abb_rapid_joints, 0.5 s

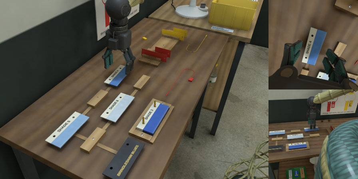R joints 115 16 55 94 -65 -62 -28, 756 43 60, 0 0 -100, -100 -5 0, 77. Torso joints 555. Camera 340 752 580, 35 -71 -61, -89 -46 3
MoveAbsJ [115.0,15.8,54.5,94.2,-65.1,-62.5,-28.2], vmax, fine, tool0;
g_MoveTo 76.5;
Set_torso [555.1];

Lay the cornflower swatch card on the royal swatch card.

MoveAbsJ [113.8,15.1,53.2,94.0,-66.0,-60.5,-27.7], vmax, fine, tool0;
